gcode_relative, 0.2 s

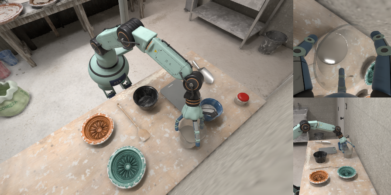R 723 62 966, 47 -30 -83, -12 -95 27, 130, tips 0 -70 148, 70 37 148, -61 33 147. Camera 810 -214 1637, -47 28 -84, 59 81 -6

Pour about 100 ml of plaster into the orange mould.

G91 G1 X-1.2 Y0.9 Z2.5 A0.0 B0.0 C0.0 S142.1
M100 (thumb) 0.0 -9.1 -2.0
M100 (index) 2.4 3.5 -1.4
M100 (middle) -4.2 3.6 -0.5
